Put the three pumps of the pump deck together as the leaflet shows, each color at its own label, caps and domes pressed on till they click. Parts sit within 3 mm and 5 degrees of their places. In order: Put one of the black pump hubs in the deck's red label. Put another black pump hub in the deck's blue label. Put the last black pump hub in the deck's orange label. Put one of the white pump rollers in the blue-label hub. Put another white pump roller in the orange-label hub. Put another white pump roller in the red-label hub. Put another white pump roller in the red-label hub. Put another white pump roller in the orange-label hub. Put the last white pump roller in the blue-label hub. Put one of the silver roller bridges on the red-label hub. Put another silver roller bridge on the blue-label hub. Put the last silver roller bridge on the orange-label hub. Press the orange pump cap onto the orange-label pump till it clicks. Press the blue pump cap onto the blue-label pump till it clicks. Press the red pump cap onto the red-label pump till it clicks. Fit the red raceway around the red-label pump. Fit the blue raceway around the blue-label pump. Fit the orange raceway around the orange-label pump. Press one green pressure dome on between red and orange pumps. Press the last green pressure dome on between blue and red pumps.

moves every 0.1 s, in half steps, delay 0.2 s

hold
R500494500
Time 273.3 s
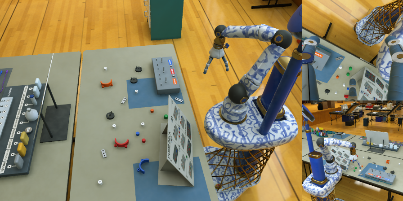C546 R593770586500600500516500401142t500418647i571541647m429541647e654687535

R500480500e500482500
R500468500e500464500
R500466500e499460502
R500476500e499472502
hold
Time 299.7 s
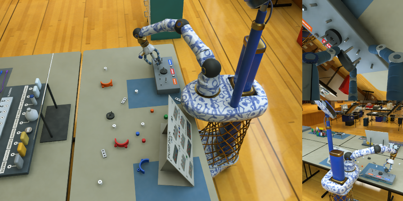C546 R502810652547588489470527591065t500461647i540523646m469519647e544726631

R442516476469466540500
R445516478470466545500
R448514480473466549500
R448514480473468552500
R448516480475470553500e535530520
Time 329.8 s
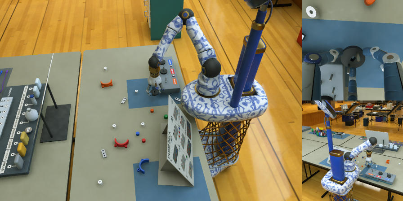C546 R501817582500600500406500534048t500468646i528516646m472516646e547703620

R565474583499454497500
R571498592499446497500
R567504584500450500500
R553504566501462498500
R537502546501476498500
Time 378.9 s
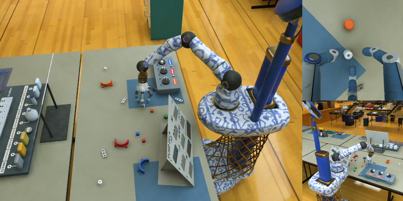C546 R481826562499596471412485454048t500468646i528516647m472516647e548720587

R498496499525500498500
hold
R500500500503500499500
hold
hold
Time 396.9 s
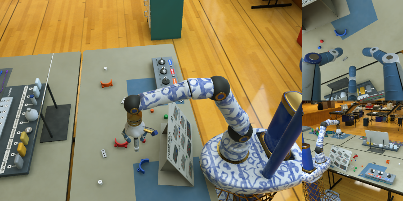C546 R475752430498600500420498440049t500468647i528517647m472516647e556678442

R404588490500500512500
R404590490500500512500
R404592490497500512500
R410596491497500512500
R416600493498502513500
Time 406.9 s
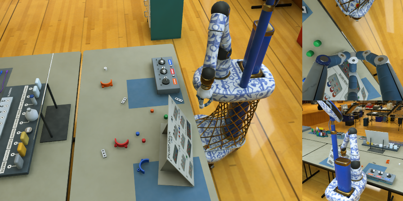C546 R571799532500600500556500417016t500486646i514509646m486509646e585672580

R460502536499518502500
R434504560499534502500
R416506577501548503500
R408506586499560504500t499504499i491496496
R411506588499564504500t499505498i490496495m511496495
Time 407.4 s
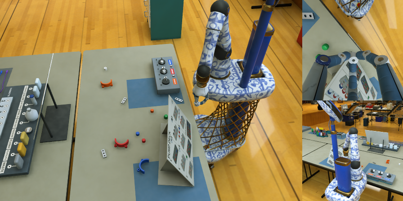C546 R564799539499600499544500410016t500486646i514509646m486509646e585672584

R416504591498566506500t499506497i489495494m513495494
R424504594498568506500t499507496i488495493
R432504597497568505500i488495494
R438506598498568503500m513494493
R443506606497568505500
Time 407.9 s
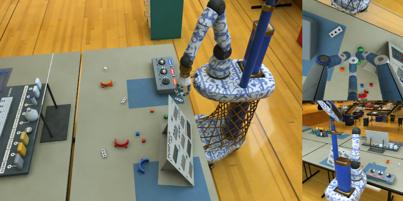C546 R541801562496600499488498401015t500486646i514508646m486509646e581671590

R447506614497566505500i488496494
R451506619495562504500
R453506615496556502500
R464508588498540503500
R476510558501524503500
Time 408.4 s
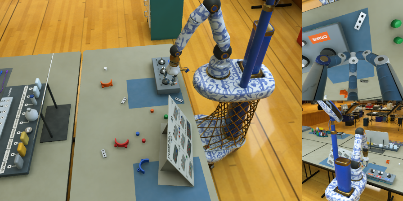C546 R525803593492600498431493428015t500486645i514508646m486509646e574673600

R489506528502510501500
hold
hold
hold
hold
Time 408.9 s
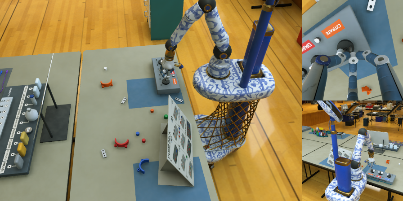C546 R521804604491600498420492440015t500486645i514508646m486509646e572674603

R502504504
R506510506
R506520506
R503528502
R500532500
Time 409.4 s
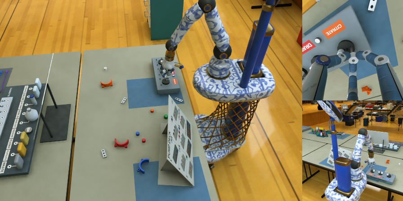C546 R521805604491600499421492440015t500486645i514508646m486509646e571674603

R500530500
R500530500
R499528502
R499518502
R502506501
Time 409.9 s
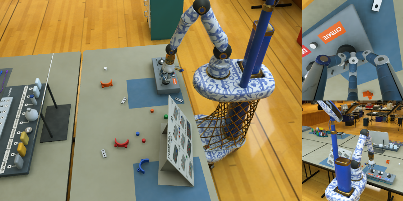C546 R522814604491600499421492440015t500486645i514508646m486509646e562679604

hold
Rt499506498i487497495m512493494
Rt500504499i491498496m509495496
Rt500502499i496499498m504498498
R500498500t500500499i501500500m500501500
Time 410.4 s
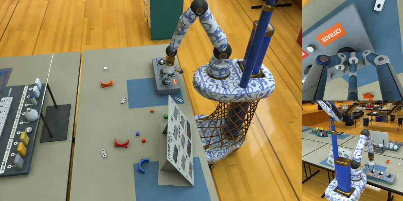C546 R522816605491600499421492440015t500486645i513508646m486509646e562679604

Rt500499500i501500500m500501500
Rt500498500i501500500m499501500
Rt500498500i502501500m499501500
Rt500495500i504502500m496502500
Rt500491500i507504500m493504500
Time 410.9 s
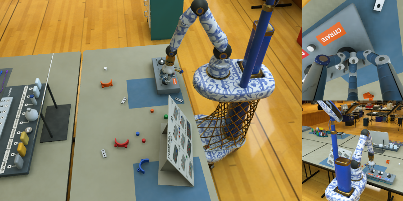C546 R522815605491600499421492440019t500484646i515509646m484510647e562679604

Rt500492501m494503500
Rt500494501
R500498500
R497480501t500493500i506503500m494503500
R494456501
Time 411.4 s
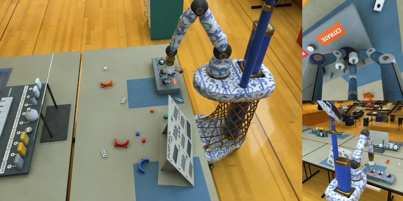C546 R522815605491600499421492440035t500475646i522513646m478514647e562679604

R474432500501502498500
R447420501
R411446501
R385490504499500497500
R374526503
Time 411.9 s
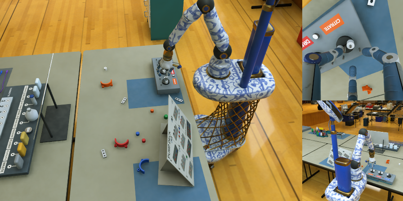C546 R516803605491600499420493441048t500468646i528516646m472516647e570675603

R372542502
R376548503500500500500
R376552503
R375554504
R375552504499500502500
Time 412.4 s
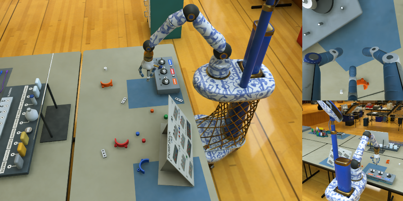C546 R485807605494600499420495440049t500468646i528516646m472517647e548690603

R378550504
R384548503
R405540502501500503500
R434530502
R463516502
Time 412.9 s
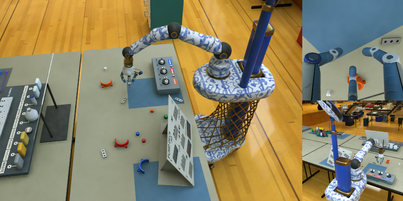C546 R450821606496600499420496440049t500468646i528516646m472517647e525726604

R484508502
R497502501
hold
hold
B502495500
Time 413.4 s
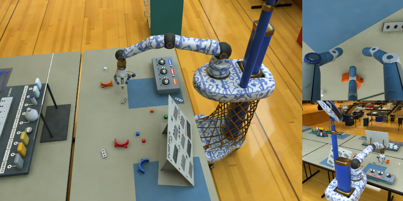C546 R444824606495600500420496440049t500468646i528516646m472517647e523734604

B507486500
B513475501
B519466501
B524457501
B527450501
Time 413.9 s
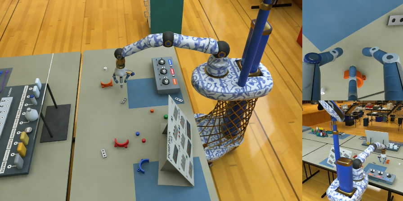C546 R439824613495600500420495440049t500468646i528516646m472517647e517733613

B529444501
B531442501
B531443501
B530445501
B527450501
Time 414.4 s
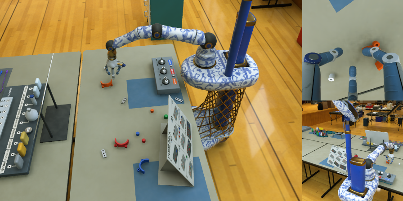C546 R423824635495600500420495440049t500468646i528516646m472517647e503733634

B523457501
B518466501
B513476501
B506488500
hold
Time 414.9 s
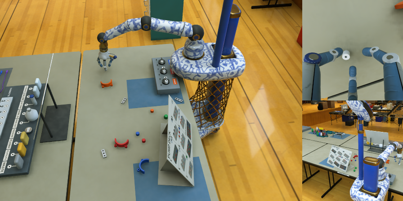C546 R407825657495600499420495440049t500468646i528516646m472517647e487733656

hold
hold
hold
hold
R502516504499500497500t500501500m501499500
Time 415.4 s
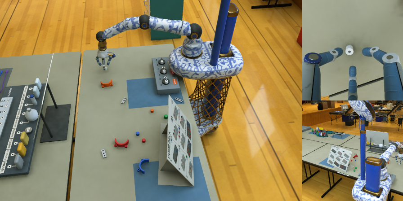C546 R405825660495600499420495440049t500468646i528516646m472517647e485733659

R503532509501500496500t500506500i495497500m506496500
R505536508502500494500t500512500i490495500m510494500
R504528505501500496500t500512500i490495500m510494500
R502518501501500496500t500512500i490494500m511494500
R499510502t500502499i498499499m503498499
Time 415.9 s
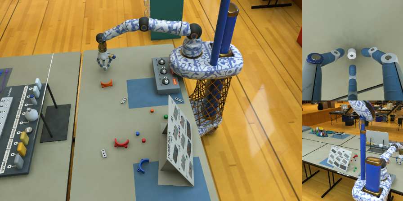C546 R406830661498600500420498440038t500474647i524514646m477513647e484738659

R500506500t500505498i494496497m507496497
Rt500503500i497498500m503498500
Ri501500501m500500501
Rt500500499i499499499m502499498
Rt500504497i493496496m508495495
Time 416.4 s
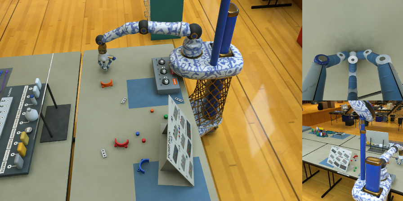C546 R406833661500600500420500440018t500484646i515509646m486508646e483743659

Rt500507496i489494494m511493494
Rm510494495
R500496500
R506476502500494500500i491496496
R516456505500488500500
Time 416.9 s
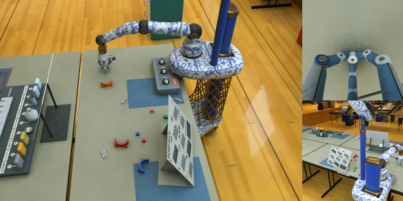C546 R406832661500600500420500440016t500484645i514508645m487507645e483743659

R548448515500480500500m509495495
R585452524500472500500
R608456532500462500500
R621460538501456498500
R623464538499454497500
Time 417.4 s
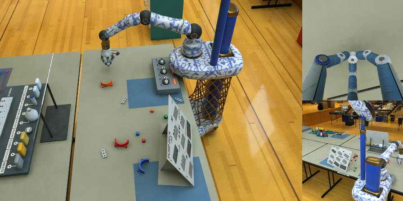C546 R419822665499600500432499427016t500484645i514508645m487508645e491715663

R623466538499450497500
R622466539502450497500
R624466541502450497500
R625466539499452497500
R622468539499454497500
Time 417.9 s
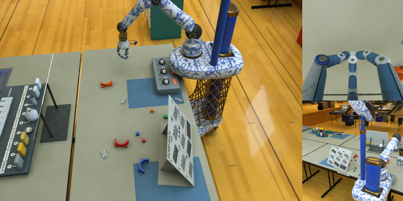C546 R447814675499600500465500406016t500484645i514508645m487508645e507694671

R620468540501458498500
R615470537502462497500
R591476529501472496500
R562482522499484497500
R531492511499492497500
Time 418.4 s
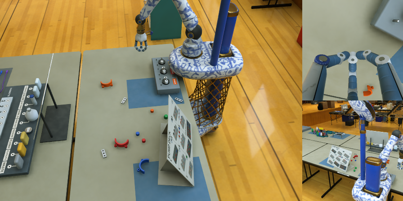C546 R482805685499600500506501400016t500484645i514508645m487507645e533677676

R511498505
hold
hold
hold
hold
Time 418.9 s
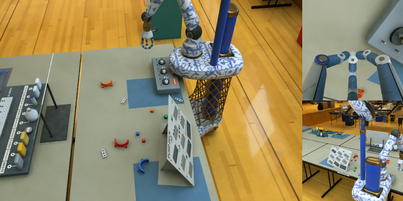C546 R488803688500600500512500401016t500484645i514508645m487507645e536676676

hold
R499498502
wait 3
B499501500
B494506500
B486513500
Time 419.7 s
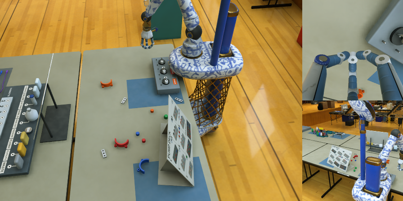C546 R488803688500600500512500401016t500484645i514508645m487507645e536676676

R502498497 B479520499
B475525499
B472529499
B470530500
B471528500
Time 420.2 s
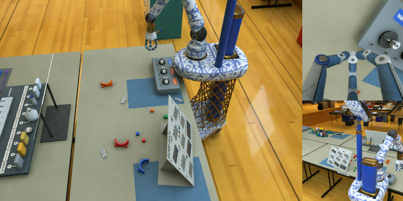C546 R498803680500600500512500401016t500484645i514508645m487507645e548676667

B475524499
B481519499
B488512500
hold
hold
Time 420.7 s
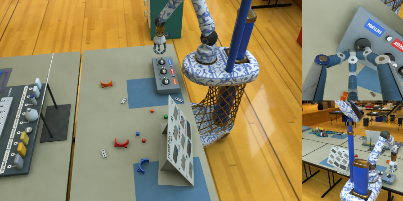C546 R512803669500600500511500401016t500484645i514508645m487507645e560676658

hold
hold
R507506497
R512514496502500501500
R509516497
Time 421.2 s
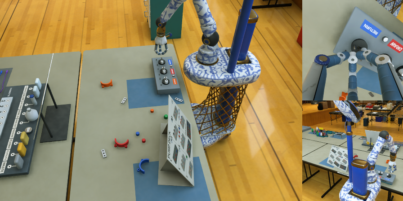C546 R513803668500600500511500401016t500484645i514508645m487507645e561676657

R506514499
R503520499
R501526498501500498500t500507496i492495496m508495496
R500530500
R500532500
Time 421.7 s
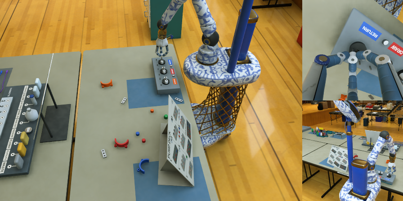C546 R515807668500600501511501401016t500484645i514508645m487507645e559677658

R500532500
R501528498
R500518500
hold
hold
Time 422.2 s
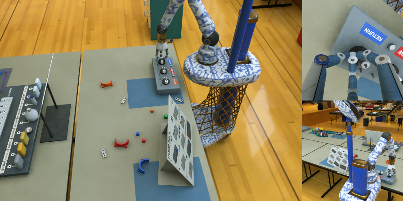C546 R515815668501600501511501401016t500485645i515508645m487508645e552681660

Rt500505498i493496497m506496497
R500498500t500502499i498499499m502499499
Rt500499500i501500500m499500500
Rt500499500i501501500m499501500
Rt500498500i501501500m499501500
Rt500498500i502501500m498501500
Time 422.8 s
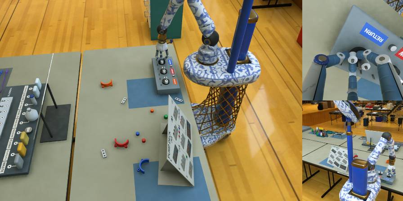C546 R515816668500600501511501401018t500483645i515509645m486508646e552681660

Rt500494500i505503500m494503500
Rt500493501i506503501m493504501
Rt500494501i505503501m494504501
R501500498t500496501m496502501
hold
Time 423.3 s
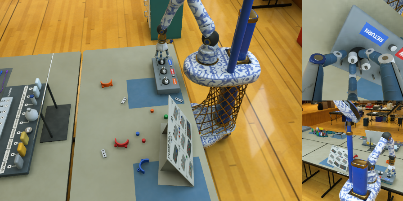C546 R515816668500600501511501401031t500476646i521512646m480512646e552681660

hold
hold
R500476500t500494500i505503500m495503500
R500454500t500492500i508505500m493505500
R502448501t500493500
R500458500m496502500
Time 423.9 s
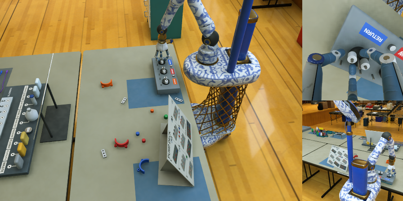C546 R515814667500600501511501401039t500472647i524513646m476514647e553680659

R500474500
hold
hold
hold
Rt500498501i502501501m498501501
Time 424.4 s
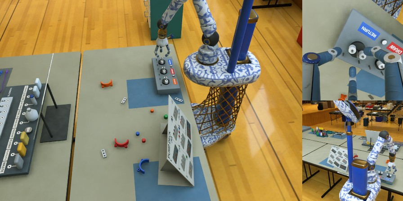C546 R515805667500600501511501401054t500465647i530518646m470517647e560676657

Rt500486504i512507504m488507503
Rt500471504i526515504m474515503
Rt500465500i532519500m466520499
Rt500471497i528516497m471517497
Rt500482496i517510496m483510496
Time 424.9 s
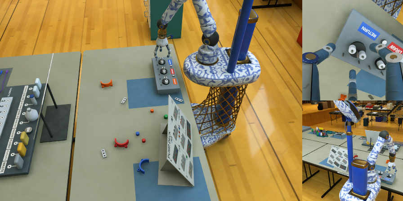C546 R515805668500600501511501401097t500443651i549528651m452528651e560676657

Rt500489497
hold
Rt500498500
Rt500501500
R499494497t500510500i495497500m505497500
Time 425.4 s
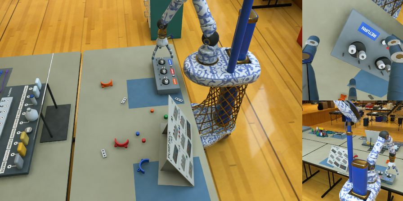C546 R515805667500600501511501401142t500417646i571541647m429541647e560676657

R499484494500498500500t500513500i490494500m510494500
R502480482500494500500t500511500i491495500m510494500
R505486463500492500500t500508500i491495500m510495500
R507496442500490500500t500506500i491495500m510494500
R507500428500486500500t500505500i491495500m510494500
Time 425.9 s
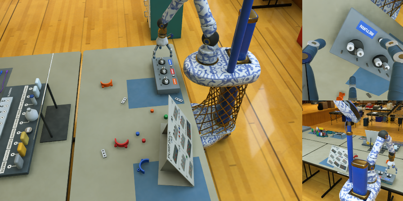C546 R515802665500600501514501401124t500431647i561535647m439535647e562675655

R508504422498484499500t500505500i491495500m510494500
R508506419498484499500t500506500i491495500m510494500
R508506419500482500500t500507500i491495500m510494500
R509506417499480502500t500508500i491495500m510494498
R509506417497480501500t500508500i490494497m510494494
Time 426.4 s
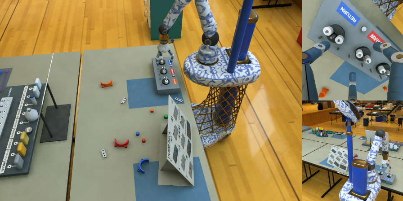C546 R517803645500600502527501404095t500440647i547527647m455526647e563673648

R509504417498480499500t500508500i490494493m510494490
R510506416498478499500t500508499i490494489m505497494
R510506416498478499500t500510495i496498494m503499495
R509506417498478499500t500512491i498499496
R508506419498478499500t500509494i498499498m502499498
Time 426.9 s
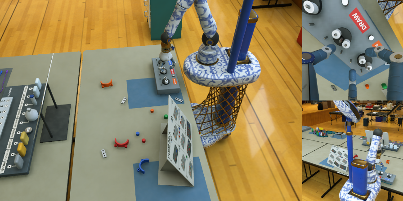C546 R520805623500600501545501411063t500453646i531518638m469518638e561673641

R510506418497478501500t500502502i494497497m505497498
R517504420497478501500t500500499i500500499m499500500
R524504420497478501500t500502497i501500500m499500500
R530504422498478499500t500504497i498499500m502499500
R537506426500478500500t500501498i502501501m499501501
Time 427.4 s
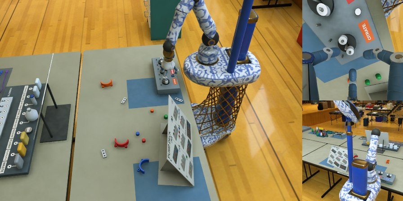C546 R523806602500600501562501421053t500463640i528517635m471517635e557675633

R545508431500478500500t500500498i502501501
R546516437497480501500
R544532443498482499500
R535550454498482499500
R522566469498484499500
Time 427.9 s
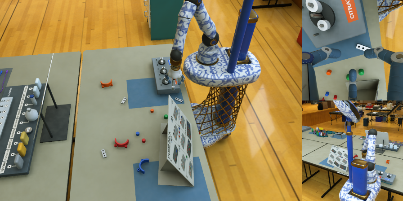C546 R535810582500600501577501436054t500465636i530517636m470517636e554678620

R512568486497486501500
R503562495499488502500
R500550500499492502500
R499536502500496500500
R501520503500498500500
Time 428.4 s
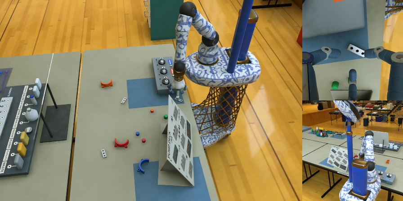C546 R538825578500600500584500446054t500465636i530518636m470518636e547686608

hold
hold
R500500500
hold
R499510502t500506496i495497496m504497496
